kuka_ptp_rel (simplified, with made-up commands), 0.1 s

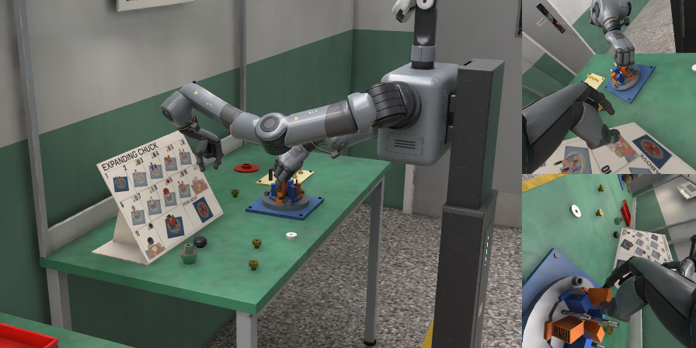R joints 35 47 -67 127 16 -57 2, 481 3 99, 50 -14 -85, 23 97 -3, 10, tips 16 28 123, 25 63 125, 6 44 64, -13 42 57. L joints 62 31 -29 54 89 -101 -82, 651 165 173, 1 0 -100, 33 94 0, 16, tips 17 -24 124, 25 -69 125, 6 -44 74, -13 -40 66. Torso joints 696. Base. Camera -458 1934 813, 44 -84 -31, -89 -46 0

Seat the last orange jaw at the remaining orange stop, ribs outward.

R: PTP_REL {A1 -0.35, A2 0.36, A3 0.02, A4 0.01, A5 -0.15, A6 0.44, A7 -0.10}
R: GRIP(0.0)
L: PTP_REL {A1 -0.02, A2 0.01, A3 0.00, A4 0.06, A5 0.00, A6 0.00, A7 0.03}
L: GRIP(15.8)
